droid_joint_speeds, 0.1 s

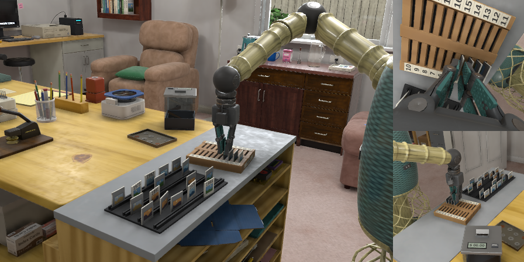R joints 119 30 59 116 109 67 159, 623 -38 65, -3 0 -100, -100 -9 3, 10. Torso joints 481. Camera 123 1116 550, 44 -84 -32, -88 -48 3

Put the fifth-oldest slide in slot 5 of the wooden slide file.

[0.14, -0.04, 0.10, -0.05, 0.20, 0.12, -0.04, 0.91, -0.001]
